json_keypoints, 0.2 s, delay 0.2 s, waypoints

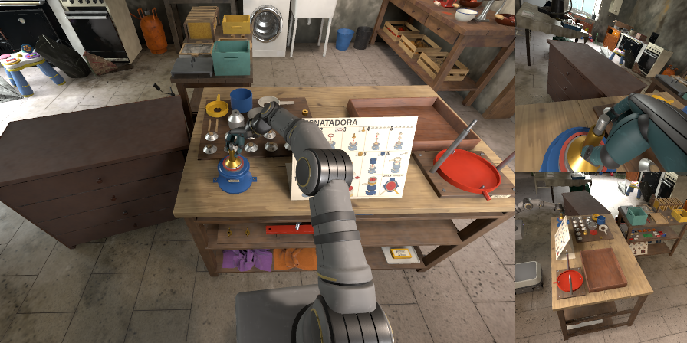R 628 180 159, -25 34 -91, 80 61 0, 18, tips 13 18 104, 13 60 105, 5 36 58. Base. Head -6 49. Camera 18 151 741, 66 -7 -75, -10 -99 0
{"arm": {"points": [658.2, 139.3, 268.2, 613.0, 168.2, 159.2, 642.9, 191.0, 159.4], "thumb": [12.8, 18.1, 104.2], "index": [12.7, 60.5, 105.0], "middle": [5.3, 36.0, 57.7]}, "base": [0.0, 0.0, 0.000], "head": [-0.101, 0.852]}

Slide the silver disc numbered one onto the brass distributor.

{"arm": {"points": [659.2, 139.2, 297.9, 612.6, 167.9, 189.3, 643.3, 191.3, 189.2], "thumb": [12.9, 17.3, 104.2], "index": [12.7, 61.0, 105.0], "middle": [5.3, 37.0, 61.7]}, "base": [0.2, 0.2, 0.000], "head": [-0.102, 0.848]}
